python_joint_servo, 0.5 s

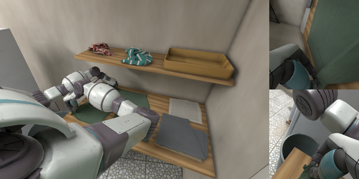R joints 78 7 -86 99 68 -58 -15, 450 318 853, -1 1 -100, -21 98 1, 0, tips 22 54 150, 30 72 154, 6 69 153. L joints 53 30 -21 75 66 -56 -89, 881 287 828, 59 9 -80, -19 98 -4, 0, tips 24 -47 152, 27 -69 154, 9 -56 79. Torso joints 502. Base. Camera 99 -389 1504, 71 42 -57, 52 -85 2
right.servo_j([1.360, 0.123, -1.496, 1.720, 1.188, -1.007, -0.270])
right.gripper.move(0.000)
right.move_thumb(0.022, 0.054, 0.150)
right.move_index(0.030, 0.072, 0.154)
right.move_middle(0.006, 0.069, 0.153)
left.servo_j([0.917, 0.520, -0.358, 1.310, 1.153, -0.971, -1.546])
left.gripper.move(0.000)
left.move_thumb(0.024, -0.047, 0.152)
left.move_index(0.027, -0.069, 0.154)
left.move_middle(0.009, -0.056, 0.079)
torso.move(0.502)
base.move(0.000, 0.000, 0.000)

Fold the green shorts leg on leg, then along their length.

right.servo_j([1.443, 0.197, -1.427, 1.844, 1.277, -1.085, -0.230])
right.move_thumb(0.025, 0.069, 0.144)
right.move_index(0.029, 0.057, 0.148)
right.move_middle(0.007, 0.065, 0.151)
left.servo_j([0.862, 0.523, -0.346, 1.444, 1.070, -0.854, -1.547])
left.move_thumb(0.024, -0.068, 0.144)
left.move_index(0.029, -0.050, 0.146)
